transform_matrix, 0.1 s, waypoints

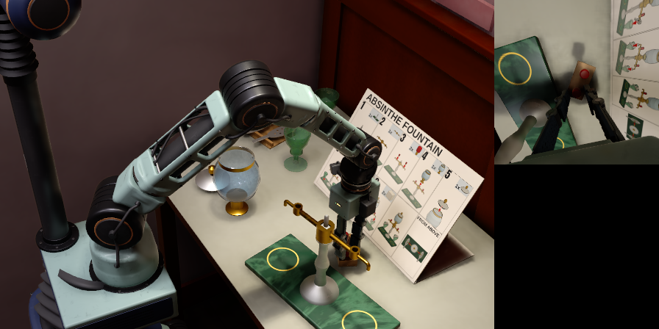R 526 -51 51, 0 0 -100, 97 26 0, 35. Base. Camera -152 -1002 1222, 32 71 -63, 91 -41 0
matrix: -0.259 0.966 0.002 0.526 0.966 0.259 -0.004 -0.051 -0.005 0.001 -1.000 0.051; gripper: 0.035
base: 0.000 0.000 0.000

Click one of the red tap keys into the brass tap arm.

matrix: -0.260 0.966 -0.005 0.525 0.966 0.260 -0.002 -0.052 0.000 -0.005 -1.000 0.046
